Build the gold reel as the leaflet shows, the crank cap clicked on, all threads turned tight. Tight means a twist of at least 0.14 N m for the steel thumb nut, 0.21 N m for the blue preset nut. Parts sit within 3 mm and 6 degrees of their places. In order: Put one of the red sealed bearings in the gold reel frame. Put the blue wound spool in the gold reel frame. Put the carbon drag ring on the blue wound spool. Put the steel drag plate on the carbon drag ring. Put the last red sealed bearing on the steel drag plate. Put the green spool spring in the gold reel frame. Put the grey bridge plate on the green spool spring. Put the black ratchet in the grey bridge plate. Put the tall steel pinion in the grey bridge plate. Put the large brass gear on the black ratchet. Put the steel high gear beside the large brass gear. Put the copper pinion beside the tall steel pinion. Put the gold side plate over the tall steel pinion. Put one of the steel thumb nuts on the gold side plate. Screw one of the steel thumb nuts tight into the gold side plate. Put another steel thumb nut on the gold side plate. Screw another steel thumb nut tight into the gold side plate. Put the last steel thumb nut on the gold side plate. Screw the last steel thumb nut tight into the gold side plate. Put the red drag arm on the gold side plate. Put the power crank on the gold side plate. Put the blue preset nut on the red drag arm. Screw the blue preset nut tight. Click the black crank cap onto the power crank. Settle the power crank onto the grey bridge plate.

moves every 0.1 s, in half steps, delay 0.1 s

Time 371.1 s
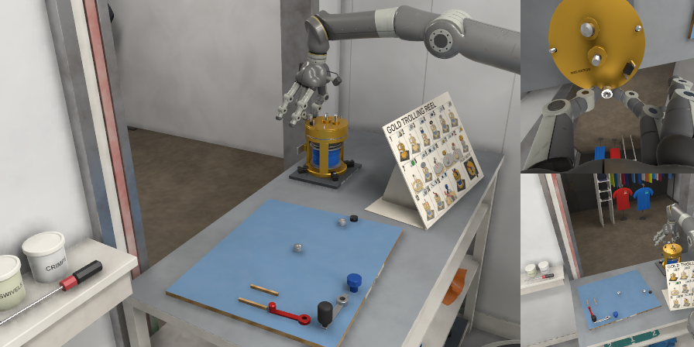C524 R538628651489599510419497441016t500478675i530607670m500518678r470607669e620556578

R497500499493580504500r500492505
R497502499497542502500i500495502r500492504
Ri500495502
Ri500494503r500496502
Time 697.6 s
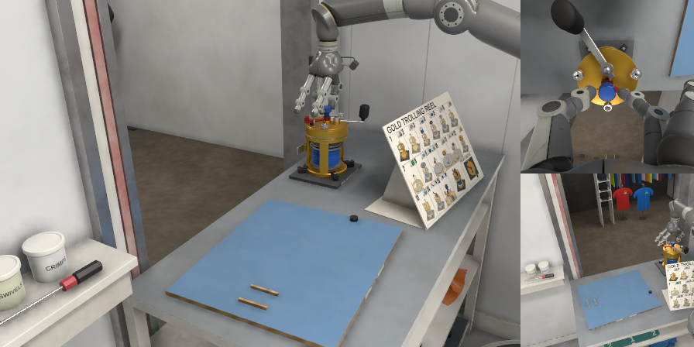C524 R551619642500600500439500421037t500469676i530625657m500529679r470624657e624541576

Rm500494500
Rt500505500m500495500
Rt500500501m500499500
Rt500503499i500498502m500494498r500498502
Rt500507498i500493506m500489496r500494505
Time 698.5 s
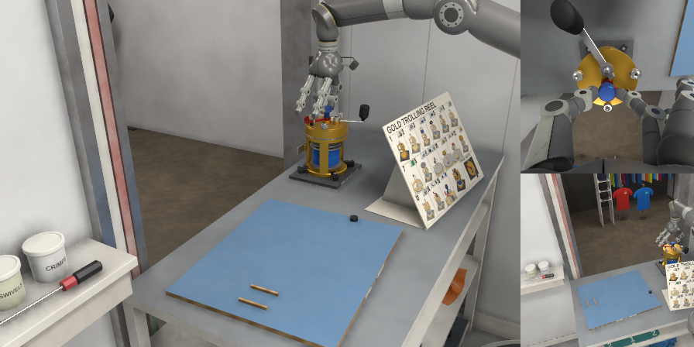C524 R551619642500600500437500422025t500474676i530616664m500523678r470616664e624541576

R502500499500566500500i500492505r500492505
R502500499500588500500i500492505r500492505
R500500500500598500500i500492505r500492505
R499500498499600498500i500492505r500492505
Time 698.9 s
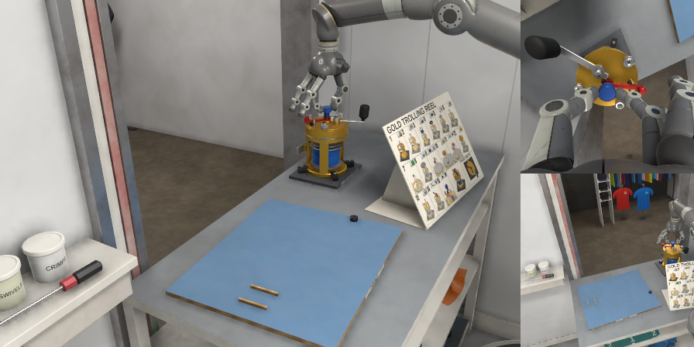C524 R551619642500600500406500467025t500474676i530606671m500523678r470606670e623541575

R499498498500600500500r500492504
R500498500500600500500
R500498500500600500500i500499500r500495502
R500500500500600500500e487506487
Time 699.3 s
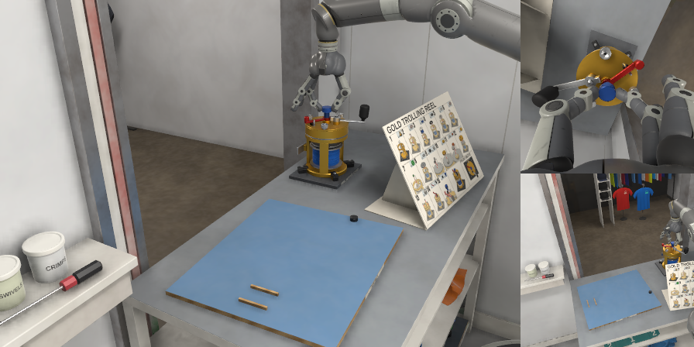C524 R552619643500600500409500542025t500474676i530600675m500523678r470597675e622542573

R499500498500600500500
R499498498500600500500i500497501r500498501
R500498500500600500500
R500500500500600500500i500496501
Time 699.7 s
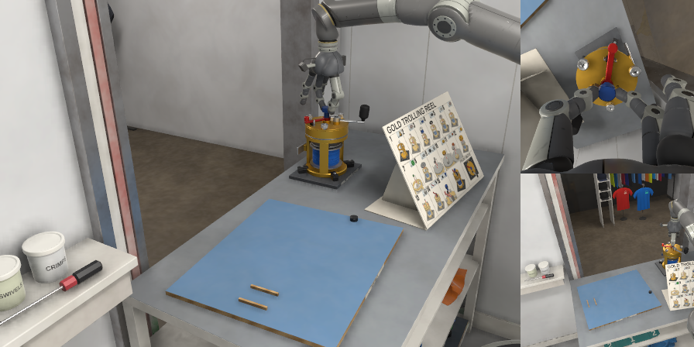C524 R552619643500600500464500593025t500474676i530598675m500523678r470595676e619544571

R500498500500602500500
R500498500500602500500
R499498498500600500500
R499498498500600500500
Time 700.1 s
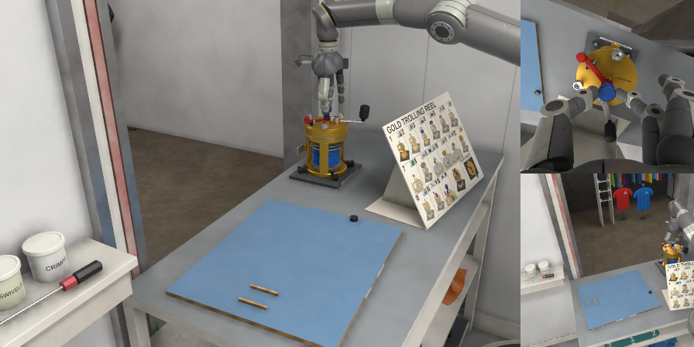C524 R552619642500600500540500592025t500474676i530594676m500523678r470594676e618545569

R500500500500596500500
R500500500500562500500
R502500499500522500500
hold
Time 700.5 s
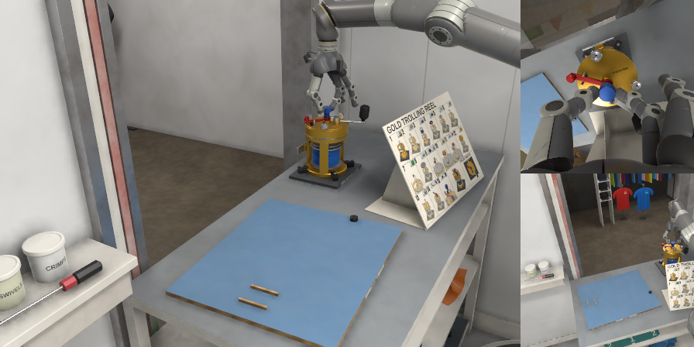C524 R551619643500600500583500556025t500474676i530594676m500523678r470594676e616546568

hold
R500500500500498500500t500507497m500488496
R500500500500494500500t500503499m500495499
R502500499500480500500t500499500m500501500
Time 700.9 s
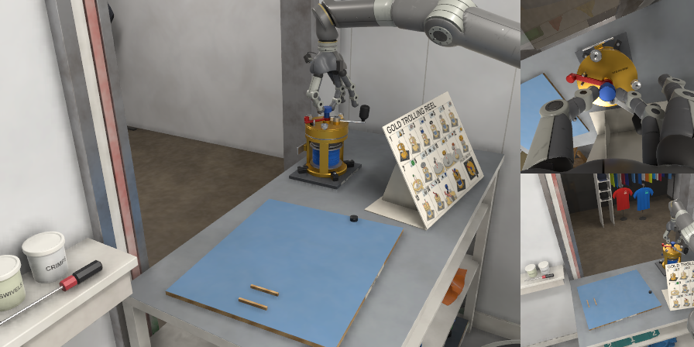C524 R551619643500600500582500557025t500474676i530594676m500523678r470594676e616546568

R502500499500464500500t500498500m500502500
R500502500500452500500t500497500m500503500
R500502500500446500500t500496500m500504500
R500502500500442500500i500502499r500502499
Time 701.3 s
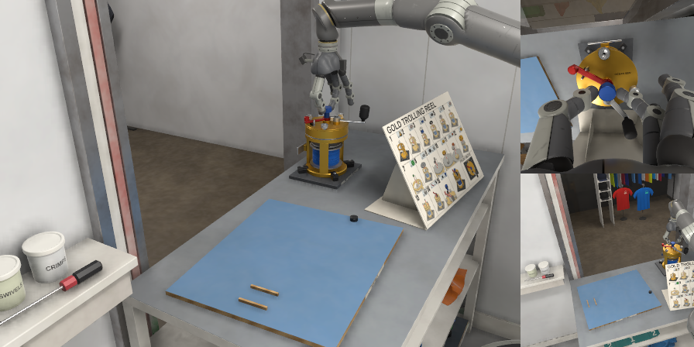C524 R552619642500600500562500578031t500472676i530594676m500526678r470594676e617545568

R500502500500446500500i500513494r500514493
R500502500500466500500i500517491r500520489
R500500500i500520488r500519488
Ri500517488r500515489
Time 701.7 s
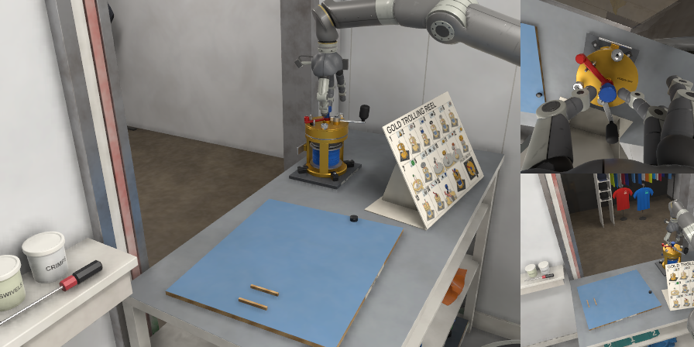C524 R551620642500600500534500594036t500469676i530608669m500529678r470610668e618545569

Ri500512491r500511491
Rt500504500i500508494m500495500r500508493
Rt500505500
Rt500505500m500495500
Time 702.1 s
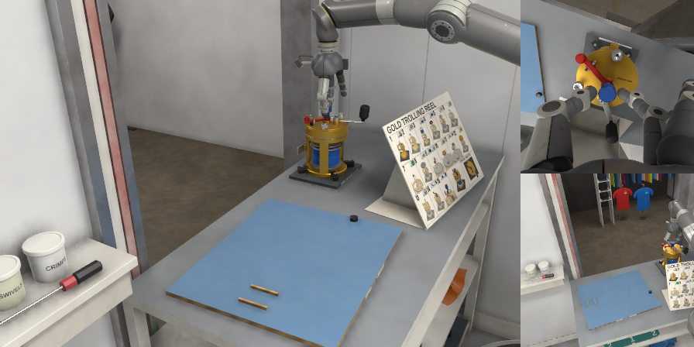C524 R552620642500600500534500594032t500471676i530624657m500527678r470623658e618545569

Rt500505500m500495500
Rt500501500m500498499
Rt500511496i500499500m500481493r500497503
Rt500522491i500496503m500465484r500495505
Rt500530486i500493506m500455475r500493506
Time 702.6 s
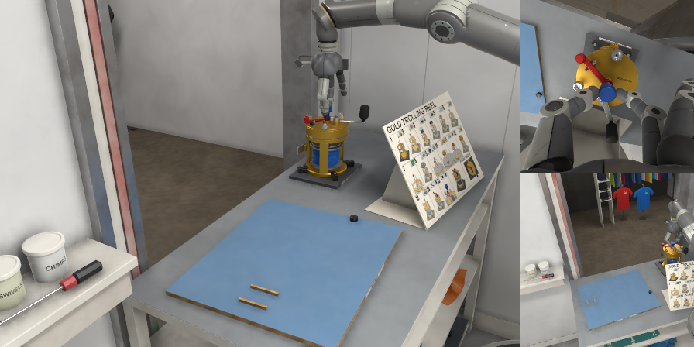C524 R552620642500600500534500594025t500475676i530620661m500523678r470623658e618545569

Ri500494505r500492506
R500498500500506500500t500530486i500495504r500492506
R502498499500512500500i500495503m500456476r500492506
R502498499500518500500i500496503r500492505
